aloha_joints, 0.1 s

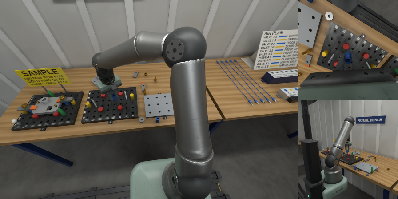R joints 0 33 46 98 -27 61 23, 470 288 145, -1 0 -100, -53 85 0, 21. Torso joints 510. Base. Camera 8 141 666, 62 -7 -78, -12 -99 0
[-0.001, 0.575, 0.808, 1.710, -0.464, 1.066, 0.404, 0.19, 0.510, 0.000, 0.000, 0.000]

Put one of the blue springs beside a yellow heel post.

[-0.133, 0.682, 0.805, 1.513, -0.515, 1.175, 0.382, 0.00, 0.510, 0.000, 0.000, 0.000]
